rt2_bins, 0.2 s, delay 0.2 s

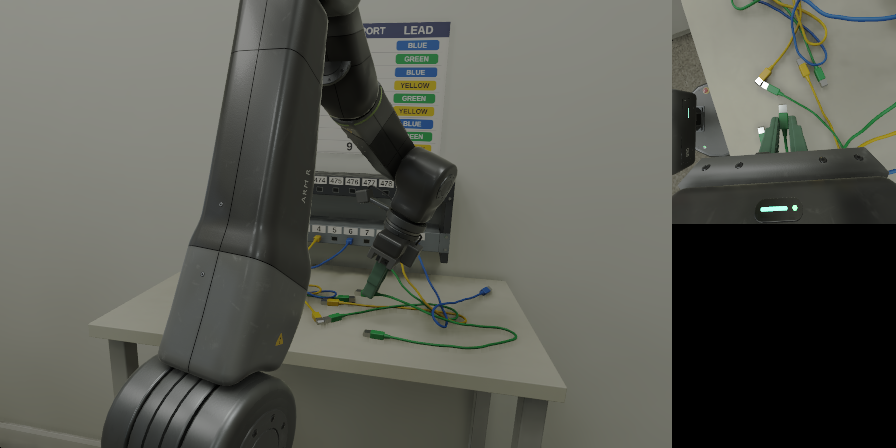R 492 54 869, -4 38 -92, 99 11 0, 12. Base. Camera -145 -244 1144, 84 50 -22, 51 -86 3

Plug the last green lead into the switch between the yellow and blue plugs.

0 140 155 141 127 128 69 254 128 128 128
